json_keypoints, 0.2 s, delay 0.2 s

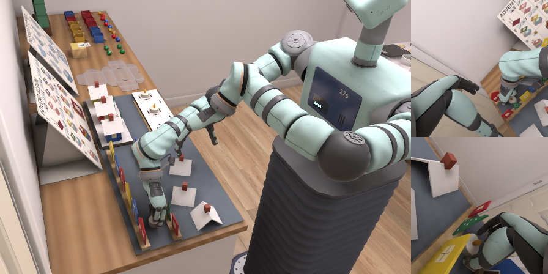R 601 -24 31, 17 0 -99, 0 100 0, 30, tips 13 10 105, 13 68 105, 5 36 62. L 497 -3 283, 0 0 -100, -100 0 0, 81, tips 13 10 103, 18 -89 104, 3 -90 105. Base. Camera 813 634 849, -37 -70 -60, -91 41 8
{"right": {"points": [581.0, -23.9, 148.9, 601.3, -48.8, 30.6, 601.4, 1.0, 30.6], "thumb": [13.2, 9.9, 104.7], "index": [13.0, 68.4, 105.2], "middle": [5.3, 36.2, 62.4]}, "left": {"points": [497.5, -2.7, 403.2, 447.0, -2.7, 283.3, 547.6, -2.6, 283.1], "thumb": [12.7, 10.3, 103.3], "index": [17.8, -89.0, 104.3], "middle": [3.4, -89.5, 105.3]}, "base": [0.0, 0.0, 0.000]}

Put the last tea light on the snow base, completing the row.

{"right": {"points": [580.4, -23.8, 143.2, 601.0, -48.0, 25.0, 601.1, 0.0, 25.0], "thumb": [13.2, 12.5, 104.7], "index": [13.0, 65.9, 105.2], "middle": [5.4, 36.2, 62.2]}, "left": {"points": [497.5, -3.1, 403.3, 446.8, -2.9, 283.5, 547.4, -2.8, 283.2]}, "base": [0.1, 0.0, 0.000]}
